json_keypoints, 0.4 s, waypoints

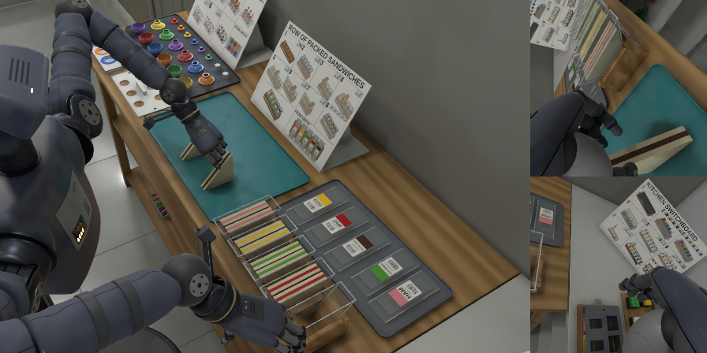R 492 -274 303, 0 0 -100, 100 0 0, 96, tips 15 -12 123, 21 106 124, 4 106 125, -13 107 122, -28 104 102. L 360 377 98, 29 17 -94, -50 87 0, 21, tips 15 -22 124, 15 -72 125, 7 -43 74, -10 -40 66, -21 -39 60. Base. Camera 492 -704 1111, 1 71 -71, 100 -1 0
{"right": {"points": [492.1, -274.5, 422.7, 434.1, -274.5, 302.7, 550.1, -274.5, 302.7], "thumb": [14.9, -12.0, 123.1], "index": [21.1, 105.6, 124.2], "middle": [3.9, 106.3, 125.3], "ring": [-12.5, 106.7, 121.6], "little": [-28.1, 104.4, 102.2]}, "left": {"points": [324.5, 356.9, 210.8, 349.6, 395.0, 97.9, 369.9, 359.8, 97.9], "thumb": [15.0, -22.1, 123.9], "index": [14.9, -72.4, 125.2], "middle": [6.5, -43.1, 74.4], "ring": [-9.8, -39.9, 66.2], "little": [-20.9, -39.0, 59.5]}, "base": [0.0, 0.0, 0.000]}

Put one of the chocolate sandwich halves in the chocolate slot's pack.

{"right": {"points": [492.3, -274.7, 422.5, 434.3, -274.7, 302.5, 550.3, -274.7, 302.5]}, "left": {"points": [327.7, 359.1, 171.2, 354.5, 395.3, 58.6, 372.7, 364.4, 58.7], "thumb": [15.0, -25.6, 123.9], "index": [14.9, -68.4, 125.2], "middle": [6.5, -43.2, 74.6], "ring": [-9.9, -40.6, 65.4], "little": [-20.6, -39.1, 59.6]}, "base": [0.0, 0.1, 0.000]}
